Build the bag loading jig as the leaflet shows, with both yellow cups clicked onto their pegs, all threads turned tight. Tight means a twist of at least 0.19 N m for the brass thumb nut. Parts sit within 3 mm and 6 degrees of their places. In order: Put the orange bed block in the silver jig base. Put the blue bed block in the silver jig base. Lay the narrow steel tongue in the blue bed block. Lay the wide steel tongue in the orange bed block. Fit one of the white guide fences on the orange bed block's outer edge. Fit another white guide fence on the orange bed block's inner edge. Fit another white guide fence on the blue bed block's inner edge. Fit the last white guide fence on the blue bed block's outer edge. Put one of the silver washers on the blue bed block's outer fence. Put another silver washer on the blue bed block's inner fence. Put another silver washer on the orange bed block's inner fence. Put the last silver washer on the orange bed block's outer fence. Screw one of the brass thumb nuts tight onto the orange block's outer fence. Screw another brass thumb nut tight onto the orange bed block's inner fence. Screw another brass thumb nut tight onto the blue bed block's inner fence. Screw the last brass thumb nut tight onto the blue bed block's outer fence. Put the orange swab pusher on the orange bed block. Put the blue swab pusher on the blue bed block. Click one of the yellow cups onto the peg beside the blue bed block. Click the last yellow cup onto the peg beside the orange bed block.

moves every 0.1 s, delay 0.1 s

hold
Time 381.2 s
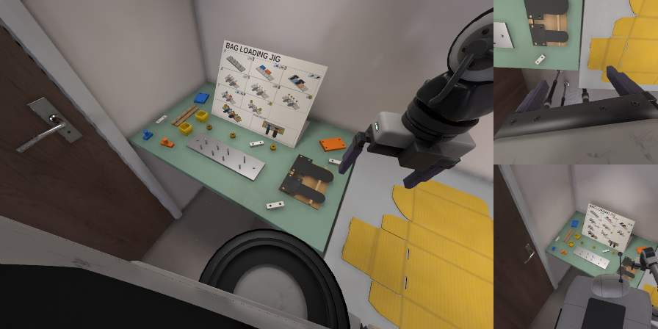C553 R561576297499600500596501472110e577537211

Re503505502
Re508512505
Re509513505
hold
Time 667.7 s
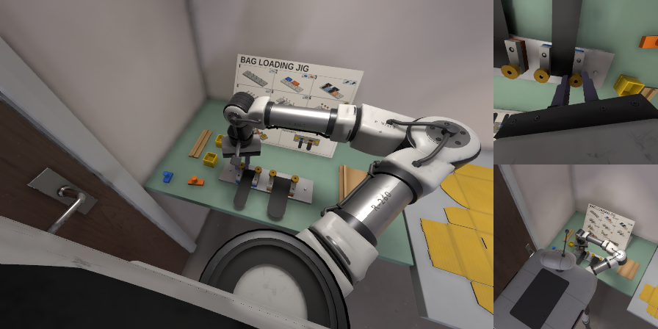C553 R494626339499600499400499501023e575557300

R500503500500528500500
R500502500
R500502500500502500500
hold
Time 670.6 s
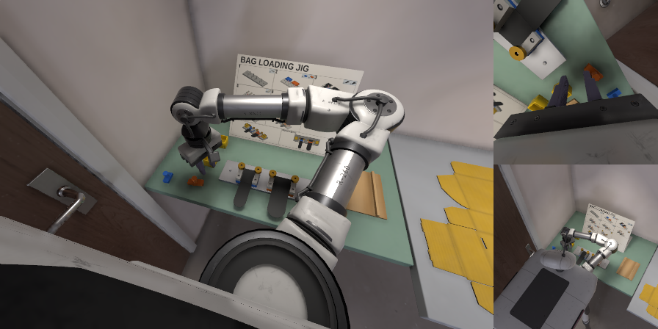C553 R466619332500600499438499421030e555557320

R475501494500465500500e477508516
R479502495500470500500
R487504497500481500500
R494505499500491501500
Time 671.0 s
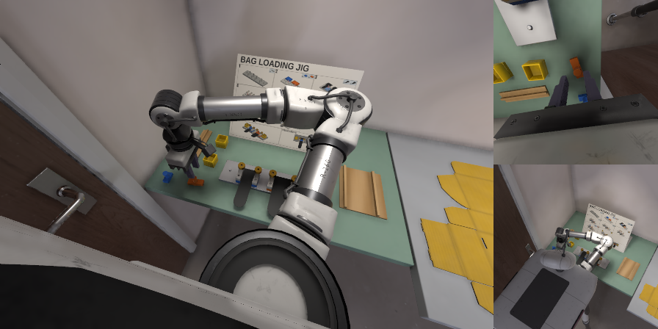C553 R456619330500600499484499401030e546561326

hold
R500502500
R500501500500500500500
hold
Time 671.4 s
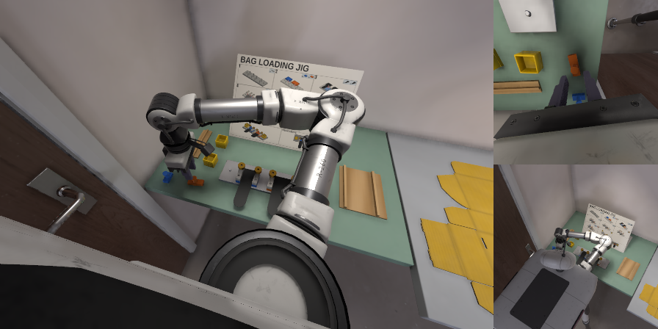C553 R454621329499600499492499400030e545562327

hold
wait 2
R500505500500501500503
R500511501500502500500
R501519501
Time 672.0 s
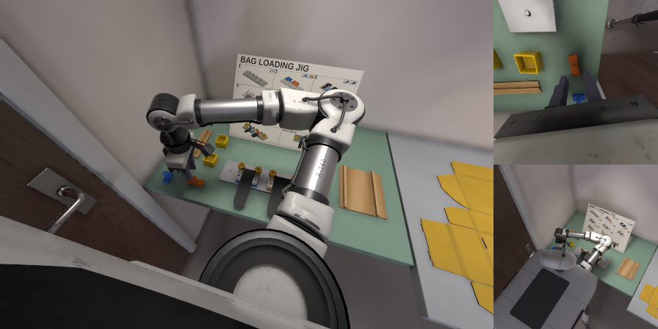C553 R454622329499600499492499400030e545562327

R501523501500502500500
R501524501
R500522501
R500518500
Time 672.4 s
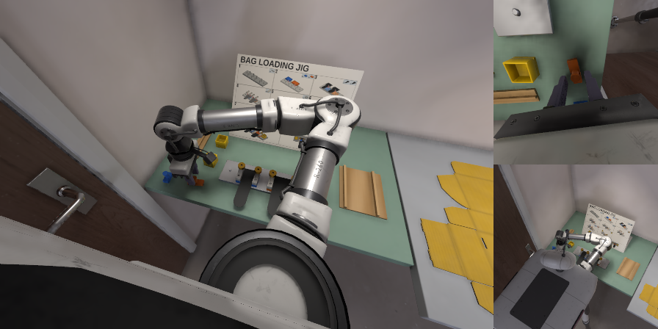C553 R454630330499600499489498401033e545566327

R500514500
R500508500
hold
hold
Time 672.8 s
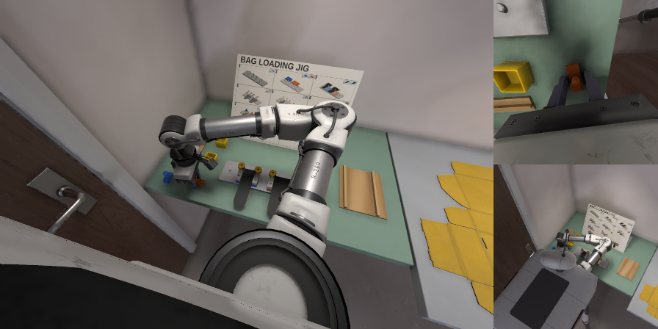C553 R454636330499600499489498401033e545569328

hold
R500500500500500500467
hold
hold
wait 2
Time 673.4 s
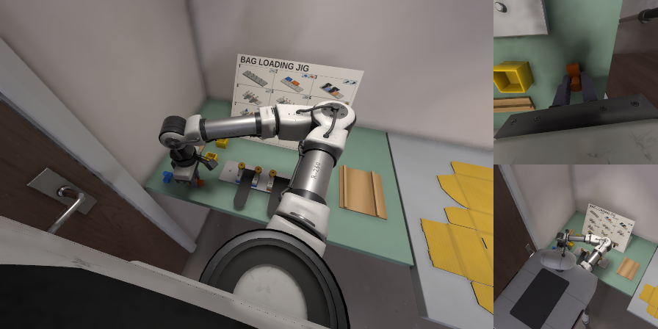C553 R454636330499600499489499401020e545569328

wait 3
R500493500
R500485500
R500472500
R501464500
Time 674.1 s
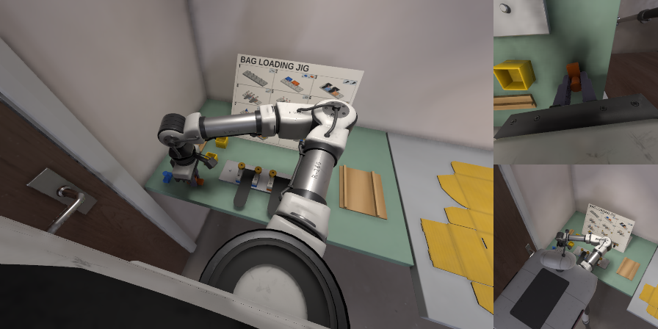C553 R454633330499600499489499401019e545567328

R503466500
R508474499
R523484498500501499500e522495487
R539490497500502499500e537499477
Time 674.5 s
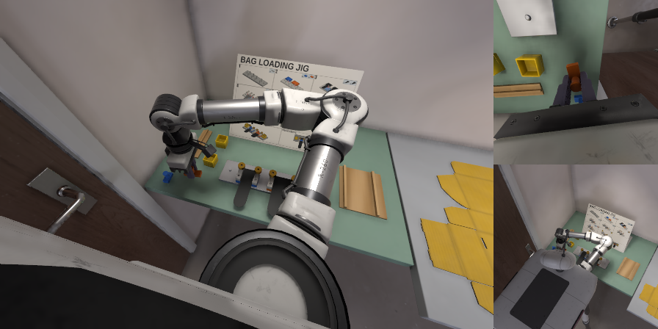C553 R455622330499600499489499401019e547561326

R552495496500503500500e548503466
R559498495500504500500e553505457
R563500494500504499500e553507450
R564500494499504499500
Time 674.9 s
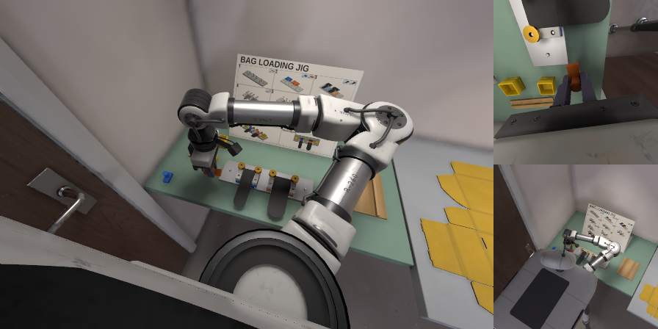C553 R475618328499600499485499401019e565562313

R563500494499504499500
R563500495500504499500
R563500495500504499500
R562500495500504500500
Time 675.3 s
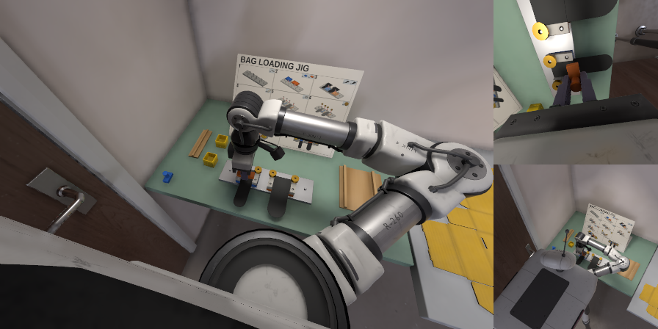C553 R501618326499600499479499402019e583565289

R555502495499503500500
R545504496500502499500
R529505497500502499500
R515506499
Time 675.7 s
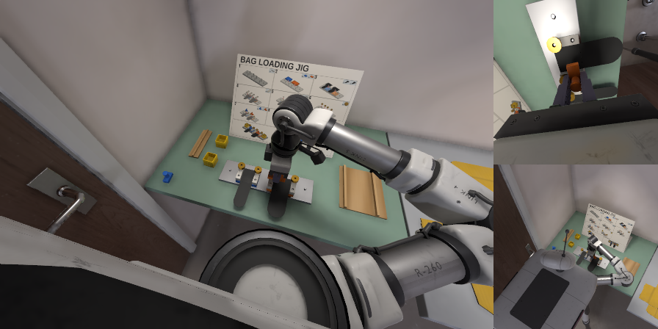C553 R523618324499600499475499403019e592569266

R505505500
hold
R499501500
hold
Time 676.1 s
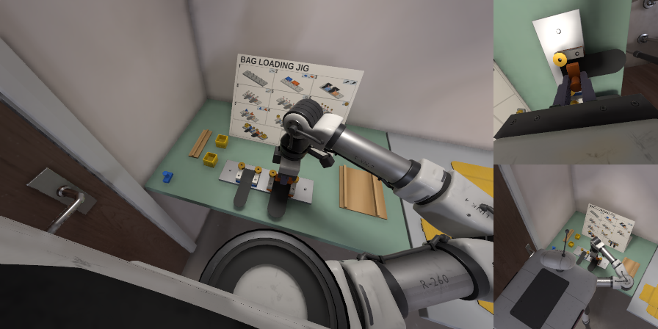C553 R527620323499600499474499403019e593570262

hold
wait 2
R500503500500501500500
R499507500500502500500
R499511500
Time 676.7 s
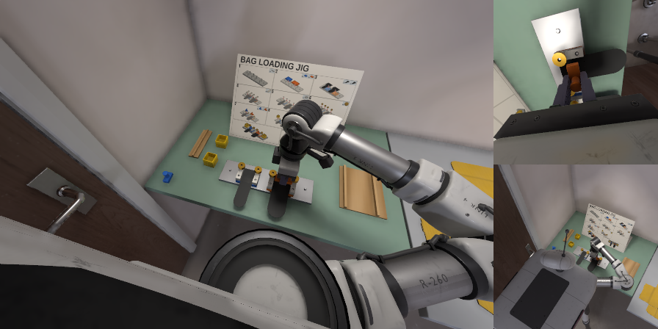C553 R527621323499600499473499404019e593570262

R499513500
R499512500
R500509500
R500505500
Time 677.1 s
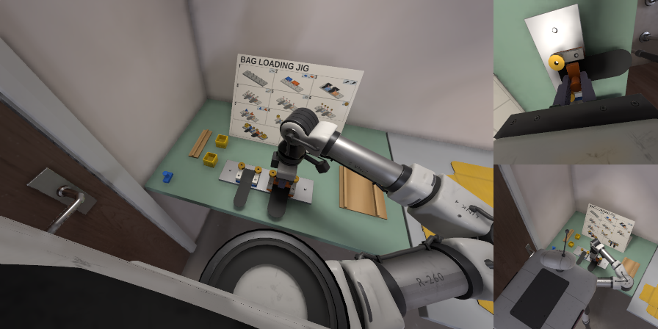C553 R527626323499600499472499404019e593572262

R500503500
hold
hold
hold
R500503500
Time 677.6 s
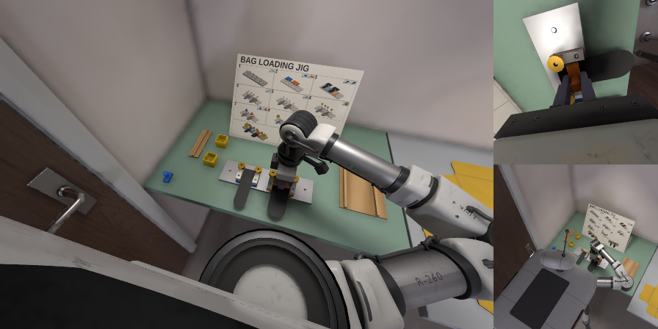C553 R527627323499600499472499404019e593573262

R501505501
R501507501
R500506501
hold
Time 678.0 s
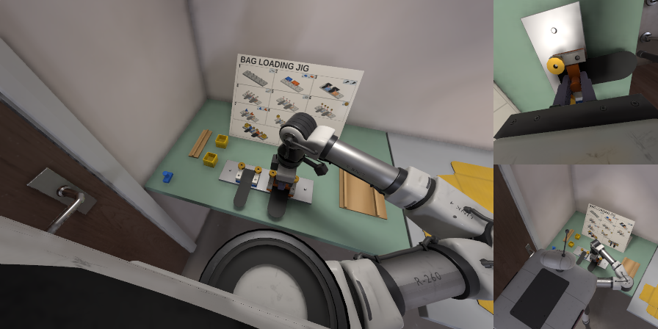C553 R527629324499600499472499404019e593574262

hold
R500501500
hold
R500501500500500500513
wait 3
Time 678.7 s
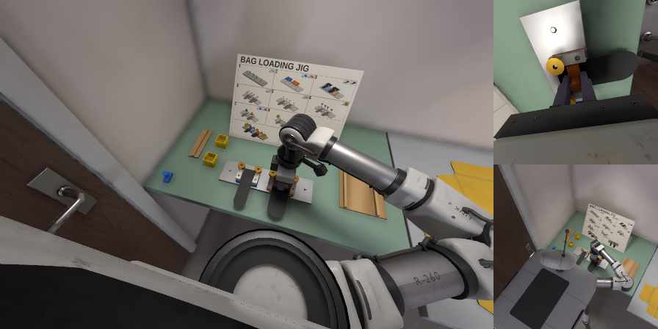C553 R527630324499600499472499404024e593574262

hold
hold
R500494500
R500487500e500497502
R500478500
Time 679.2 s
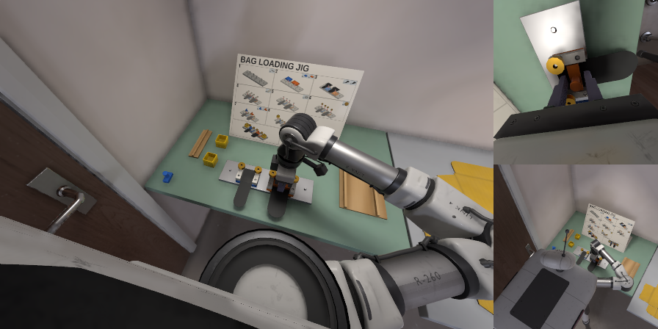C553 R527628324499600499472499404032e593574262

R498474500500501500500
R490477501499505500500
R479484502499510500500
R464491504499516500500
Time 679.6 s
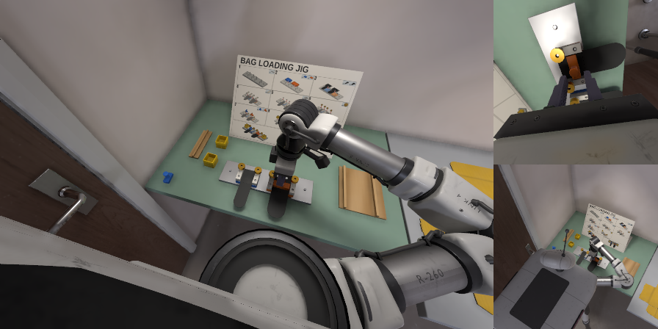C553 R524620324499600498468498405032e592570264

R451495505499521501500
R443498506498524501500
R440500506498526501500
R439500506499527501500
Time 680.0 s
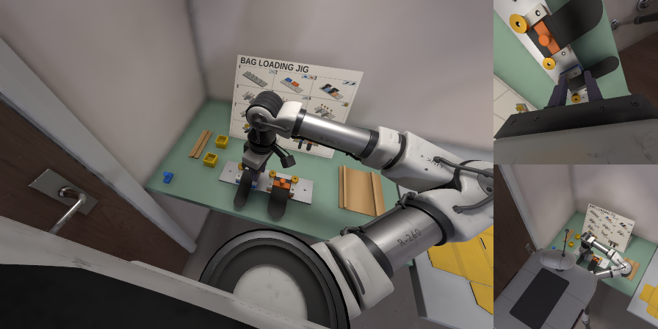C553 R504618326498600497442496419032e586564282

R439500506499527502500
R440500507499527502500
R439500507499527502500
R439500507499527502500
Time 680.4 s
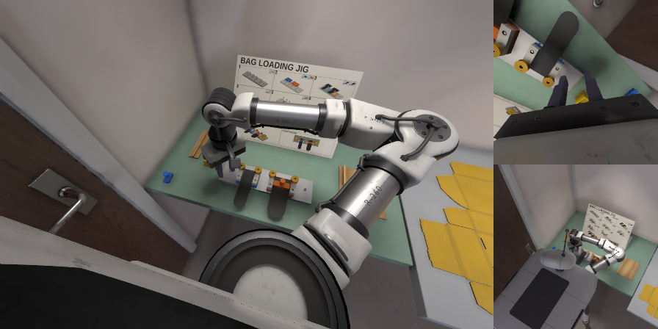C553 R479618329496600496416494446032e571558305

R439499506499527502500e453492538
R439499507500527502500e450493534
R439500507500527502500e449492530
R441500507500526502500e448492526
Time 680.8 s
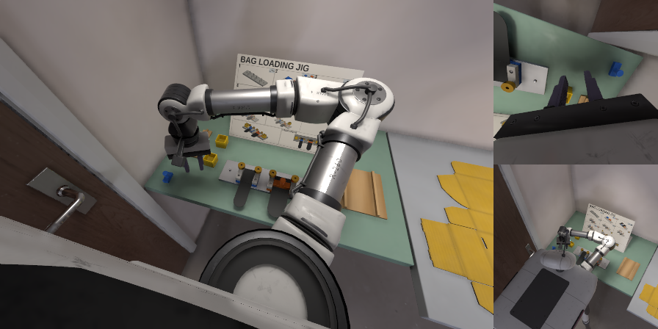C553 R454617332493600497402492482032e551553321

R444500506500525502500e450494521
R453501505500521502500
R464502505500517502500
R478503503501510501500
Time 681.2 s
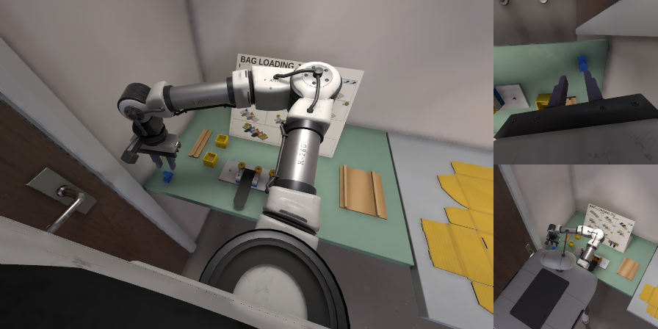C553 R433617334490600499401491514032e530550330

R490504502501505501500
R497504501
hold
hold
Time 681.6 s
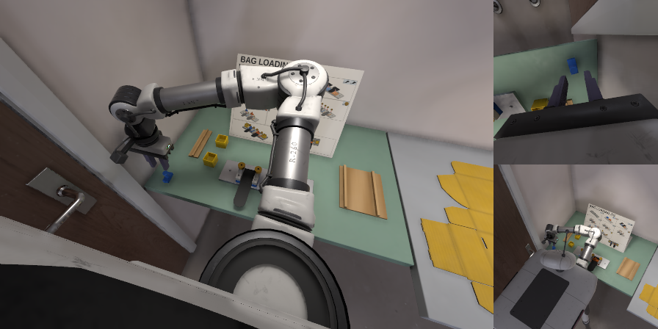C553 R429619335489599501403489521032e525550332

hold
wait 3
R501506500499499497500
R503513500499499495500
R503522499499499493500
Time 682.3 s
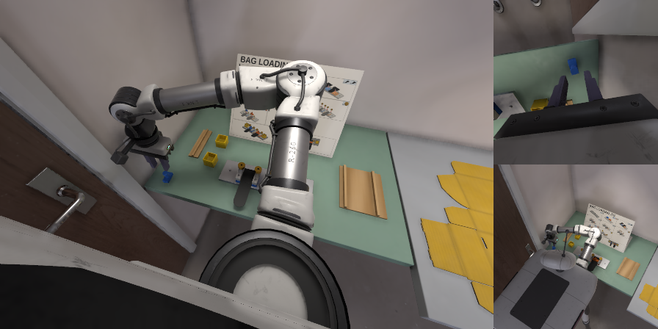C553 R429620335491600501403491520032e524550332

R503527500499499493500
R502528500
R501525500
R500520500
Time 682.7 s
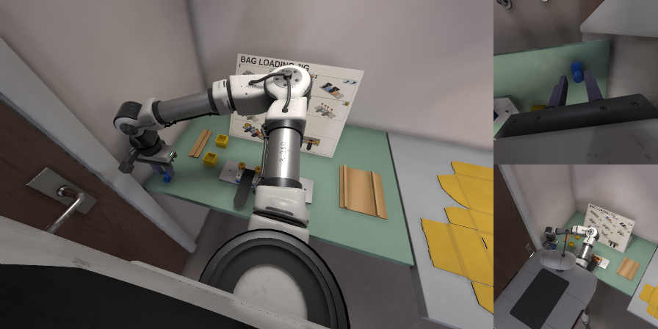C553 R430631335499600499402499519032e519554334

R500515500
R500509500
hold
R500500500
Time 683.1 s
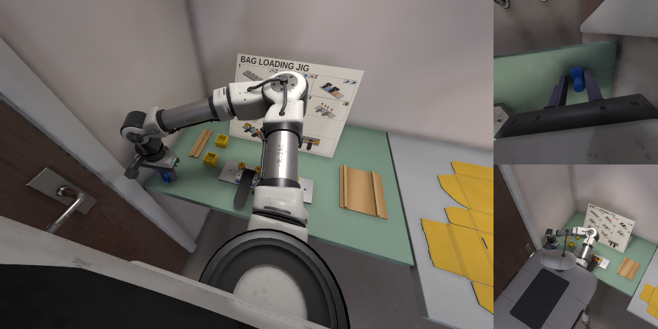C553 R430636334499600499402499519032e519557335

hold
R500499500499500499468
hold
R500500500500500500500
hold
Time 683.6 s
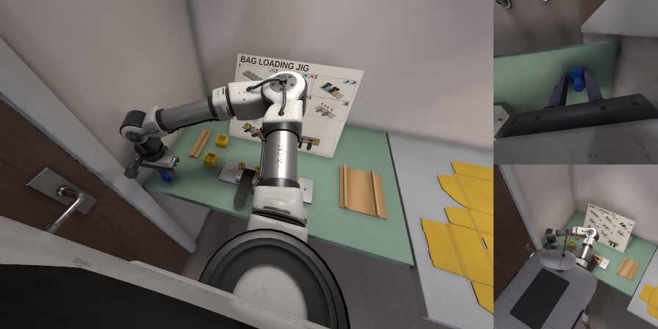C553 R430636334500600498402500519032e518557335

hold
hold
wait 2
R500493500
R500485500500499500500
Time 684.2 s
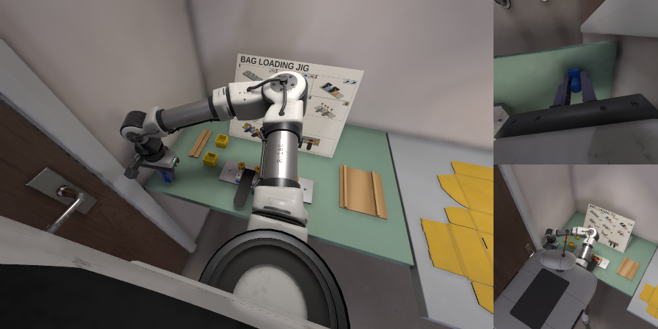C553 R430636334499600499402500519019e519557335

R503471500500498500500
R509462499500495500500
R521460499500487500500
R535467499500479500500
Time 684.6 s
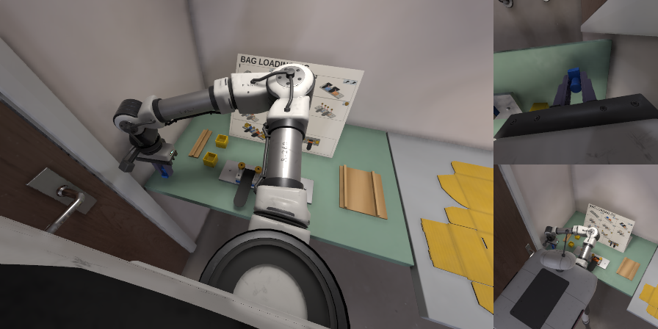C553 R432626334499600499401499516019e521551333

R549479499500471500500e549499484
R558491499500466500500e557509480
R562498498500463500500
R563500498500461499500
